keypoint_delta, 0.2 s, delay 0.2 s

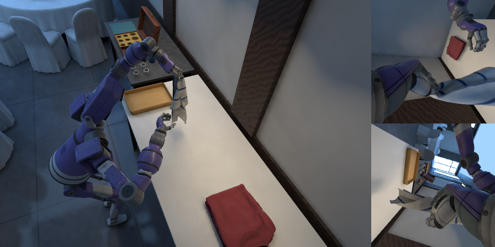R -44 1068 960, 70 32 63, -64 -9 76, 34, tips 15 23 124, 21 71 125, 4 71 126, -12 72 121. L -14 836 1116, 66 71 25, -39 3 92, 0, tips 15 -40 125, 21 -52 126, 7 -51 126, -13 -47 122. Base. Camera 1416, 3 75 66, 100 -4 0

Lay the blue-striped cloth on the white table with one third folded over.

R524493541494464529491472514t500500500i500500500m500500499r500500500 L500500500t505456474i497526486m498514492r500500500 B500500500
